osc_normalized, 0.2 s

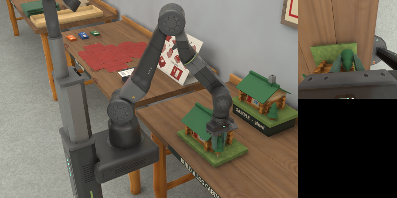R 373 -276 92, -1 0 -100, -100 -3 1, 35. Base. Camera -432 -1228 1036, 39 77 -50, 88 -47 -4

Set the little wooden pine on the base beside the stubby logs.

[-0.001, 0.004, -0.008, 0.001, -0.006, 0.000, 1.00, 0.000, 0.000, 0.000]
